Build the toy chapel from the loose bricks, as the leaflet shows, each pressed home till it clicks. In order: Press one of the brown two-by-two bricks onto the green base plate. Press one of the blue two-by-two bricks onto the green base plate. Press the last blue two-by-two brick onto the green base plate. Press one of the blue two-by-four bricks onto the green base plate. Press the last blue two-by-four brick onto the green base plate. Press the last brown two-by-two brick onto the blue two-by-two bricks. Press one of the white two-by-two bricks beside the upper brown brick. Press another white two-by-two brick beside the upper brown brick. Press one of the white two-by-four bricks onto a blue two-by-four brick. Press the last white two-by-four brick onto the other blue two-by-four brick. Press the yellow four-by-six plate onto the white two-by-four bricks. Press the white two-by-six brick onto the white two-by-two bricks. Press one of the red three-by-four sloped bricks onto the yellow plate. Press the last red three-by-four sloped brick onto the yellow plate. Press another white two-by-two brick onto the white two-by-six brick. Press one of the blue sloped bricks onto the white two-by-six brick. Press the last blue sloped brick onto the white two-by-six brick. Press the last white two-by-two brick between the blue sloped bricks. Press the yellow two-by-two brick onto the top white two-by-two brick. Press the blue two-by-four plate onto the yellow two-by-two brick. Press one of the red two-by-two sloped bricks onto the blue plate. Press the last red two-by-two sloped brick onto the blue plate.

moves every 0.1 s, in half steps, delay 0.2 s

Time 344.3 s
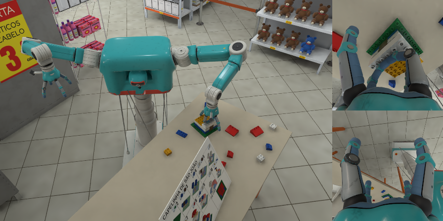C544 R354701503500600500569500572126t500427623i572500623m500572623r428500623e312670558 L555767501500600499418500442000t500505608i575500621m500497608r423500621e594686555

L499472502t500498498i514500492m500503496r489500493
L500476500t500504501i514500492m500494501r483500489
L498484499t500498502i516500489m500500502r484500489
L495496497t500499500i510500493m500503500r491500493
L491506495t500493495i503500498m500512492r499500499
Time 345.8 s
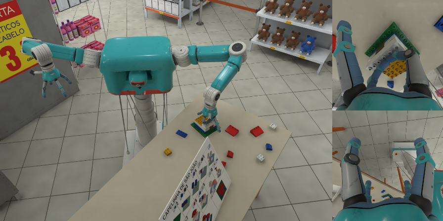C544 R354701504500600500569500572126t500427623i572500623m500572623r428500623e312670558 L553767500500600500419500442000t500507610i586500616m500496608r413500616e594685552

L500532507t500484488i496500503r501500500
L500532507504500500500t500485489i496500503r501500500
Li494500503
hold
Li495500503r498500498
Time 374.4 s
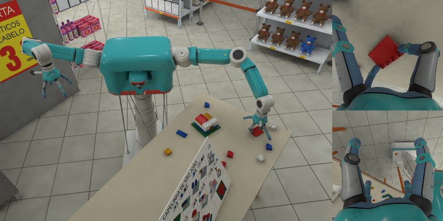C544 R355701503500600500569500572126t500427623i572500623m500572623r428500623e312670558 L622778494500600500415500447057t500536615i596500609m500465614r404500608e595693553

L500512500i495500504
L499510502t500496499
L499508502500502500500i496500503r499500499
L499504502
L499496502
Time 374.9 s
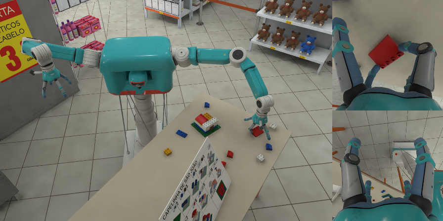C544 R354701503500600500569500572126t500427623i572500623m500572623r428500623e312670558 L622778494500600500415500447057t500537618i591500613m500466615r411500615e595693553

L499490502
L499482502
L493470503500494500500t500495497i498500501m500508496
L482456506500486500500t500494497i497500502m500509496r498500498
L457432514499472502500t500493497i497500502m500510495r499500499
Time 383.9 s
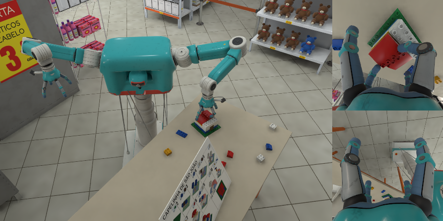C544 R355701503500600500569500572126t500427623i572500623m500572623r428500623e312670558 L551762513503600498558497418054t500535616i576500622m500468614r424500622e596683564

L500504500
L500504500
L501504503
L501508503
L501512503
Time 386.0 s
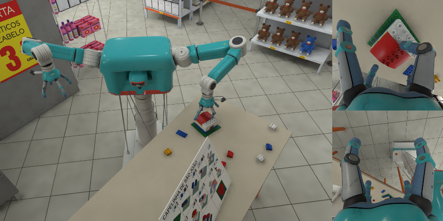C544 R355701503500600500569500572126t500427623i572500623m500572623r428500623e312670558 L551760513504600497558495418067t500540621i588500615m500459621r412500615e596683565

L503498502502500501500t500496495m500505495
L503498502m500505495
Lm500504496r499500499
L503498502t500499499m500504498
Lt500498498m500504499
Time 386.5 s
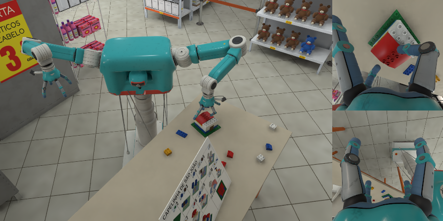C544 R355701503500600500569500572126t500427623i572500623m500572623r428500623e312670558 L552760513503600498558496418052t500533614i596500609m500468613r404500609e596683565

L503498502501500503500t500497498m500505500
Lt500496499m500505500
L501498503t500496499m500505500
L501498503m500505500
L501498503502500501500m500505500
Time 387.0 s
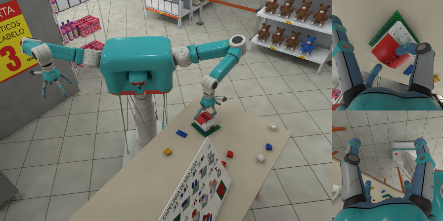C544 R355701503500600500569500572126t500427623i572500623m500572623r428500623e312670558 L552760513502600498558497418042t500530612i596500609m500474611r404500608e596682566

L503502502t500495500m500505500
L503504502t500494500m500505500
L502506501m500505500
L502506501t500496500m500505500
L503506502502500501500t500496500m500505500
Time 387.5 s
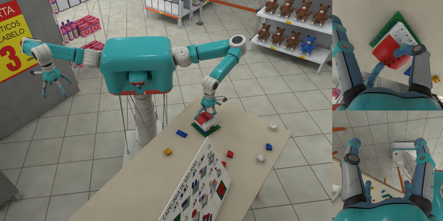C544 R355701503500600500569500572126t500427623i572500623m500572623r428500623e312670558 L553760514502600499558498418028t500523611i596500609m500481611r404500608e596682566

L503506502t500496500m500506500
L501506503t500496500m500506500
L501504503499500502500t500496500m500506500
L503504502t500495500m500506499
L503506502502500501500t500495500m500506499
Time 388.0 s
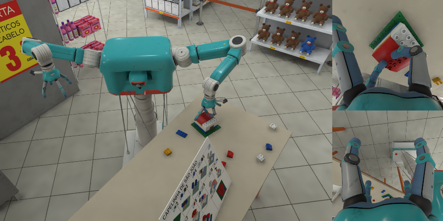C544 R355701503500600500569500572126t500427623i572500623m500572623r428500623e312670558 L553763514501600500558499418015t500517611i596500609m500489612r404500608e596683566

L502506501t500495500m500506500
L500506500t500495500m500504500
L501510503t500495500
L500516504t500495500
L500520504t500495500
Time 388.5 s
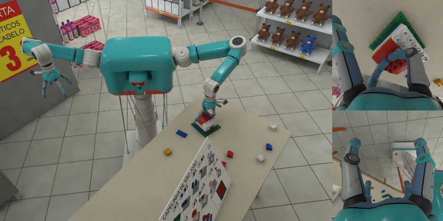C544 R355701503500600500569500572126t500427623i572500623m500572623r428500623e312670558 L554765514500600500558500418000t500510611i596500609m500496612r404500608e596684566

L500528504502500501500t500496501
L500534504
L499538506504500500500t500499502m500499502
L499534506t500500501m500503500r501500501
Lt500497499i497500503m500507497r505500504
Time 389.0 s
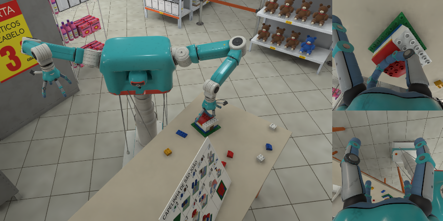C544 R354701504500600500569500572126t500427623i572500623m500572623r428500623e312670558 L554767514500600499558499418000t500505609i596500609m500496608r404500608e596684565

Lt500495499i494500505m500509496
L499530506i494500505r505500504
L499528506i494500504r505500504
L500520504503500499500i495500504r505500504
L500510504500500500500i494500504r506500504
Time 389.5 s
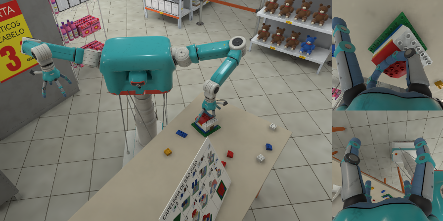C544 R354701504500600500569500572126t500427623i572500623m500572623r428500623e312670558 L554768514500600499558499418000t500506606i591500613m500496606r409500613e596684565

L501498503i494500504r506500504
L502486504t500495499i496500503
L502470501t500497499i501500499m500505497r499500500
L504456498500502500500t500502500i508500494m500498500r492500494
L519454488500514500500t500504502i506500495m500494502r489500491
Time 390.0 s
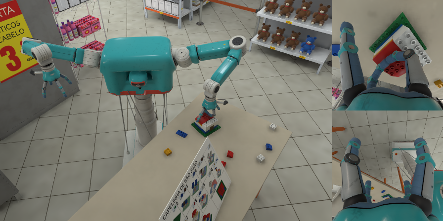C544 R355701503500600500569500572126t500427623i572500623m500572623r428500623e312670558 L554766515500600500558499419000t500505609i584500618m500497609r416500618e596684567

L542460474501530498500t500504502i512500490m500494502r491500493
L569474455501550498500t500503501i511500491r492500493
L592490441500566500500
L599498436500572500500r497500497
L594500440501570498500i503500497r497500497
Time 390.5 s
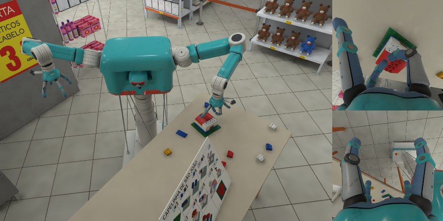C544 R355701503500600500569500572126t500427623i572500623m500572623r428500623e312670558 L566757507501600499533499406006t500510611i592500612m500491611r406500611e596681570

L572508455501554498500
L545518471500536500500
L522514487i502500498
L507504497498506499500i502500498
hold
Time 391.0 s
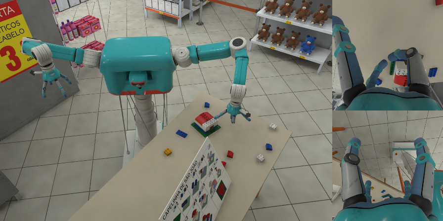C544 R355701503500600500569500572126t500427623i572500623m500572623r428500623e312670558 L585760495500600500486500401006t500510611i594500610m500490611r406500611e596684564

hold
B501500500
B509500500
L500498500 B524500500
B539500499
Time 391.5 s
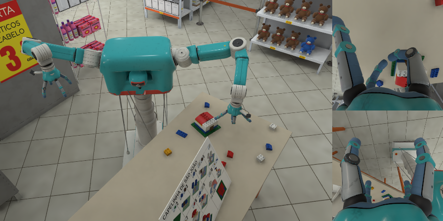C544 R355701503500600500569500572126t500427623i572500623m500572623r428500623e312670558 L585760495500600499485499401006t500510611i594500611m500490611r406500610e596685564

Li502500498 B547500499
B549500499
B543500499
B532500499
Li502500498 B516500499
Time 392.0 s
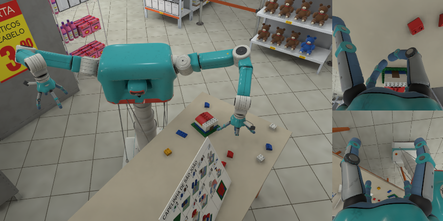C544 R355701481500600500569500572126t500427623i572500623m500572623r428500623e312670538 L585760472500600499485499401006t500510611i593500611m500490611r406500610e596685544

hold
hold
Li502500498
hold
Li502500498
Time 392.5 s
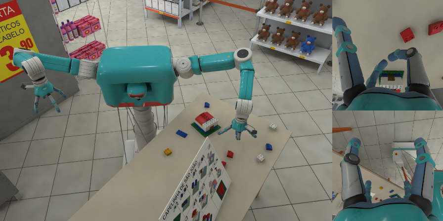C544 R355701475500600500569500572126t500427623i572500623m500572623r428500623e312670530 L586760467500600499485499401006t500510611i592500612m500490611r406500610e597685535

Li502500498
hold
hold
Lt500502502i505500496m500498502
Lt500514509m500486509
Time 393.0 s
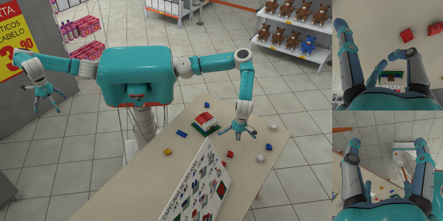C544 R355701475500600500569500572126t500427623i572500623m500572623r428500623e312670530 L585760466500600499485499401006t500510611i590500614m500490611r406500610e597685535

Lt500535515m500463515
Lt500550511i503500497m500451511
Lt500548503i502500498m500454504
Lt500531497i502500498m500467497
Li503500497r497500497
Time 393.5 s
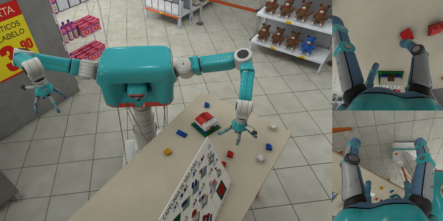C544 R355701475500600500569500572126t500427623i572500623m500572623r428500623e312670530 L585760466500600499485499401085t500551627i594500610m500452627r406500610e597685535

hold
hold
L503498499500502500500t500491500m500507499r498500498
L508500495500506500500t500485500i503500498m500511500
L515502490502512501500m500511500
